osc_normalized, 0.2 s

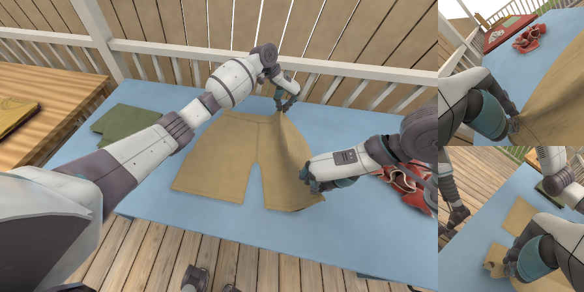R 451 -167 971, 3 -15 -99, -17 97 -15, 0, tips 20 49 154, 30 64 155, 6 63 153. L 840 -32 898, 2 -11 -99, -17 98 -11, 0, tips 21 -44 154, 30 -65 156, 3 -62 155. Base. Head 22 55. Camera 189 27 1419, 53 21 -82, 37 -93 0

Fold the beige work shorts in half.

[-0.028, 0.151, 0.131, -0.037, -0.006, 0.000, 1.00, 0.000, 0.000, 0.000, 0.000, 0.000, 0.000, 0.000, 0.000, 0.000, -0.015, 0.081, 0.068, -0.020, 0.004, 0.002, 1.00, 0.000, 0.000, 0.000, 0.000, 0.000, 0.000, 0.000, 0.000, 0.000, 0.000, 0.000, 0.000, 0.000, 0.000]
